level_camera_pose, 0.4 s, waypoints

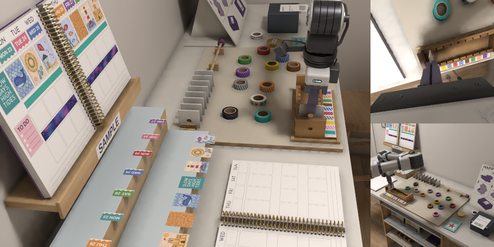R 250 556 916, -3 99 11, 25 -10 96, 2. Camera 647, -4 53 84, 100 8 0
R562639479497599511525490596002

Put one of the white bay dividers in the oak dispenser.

R563640478497599511525490596000
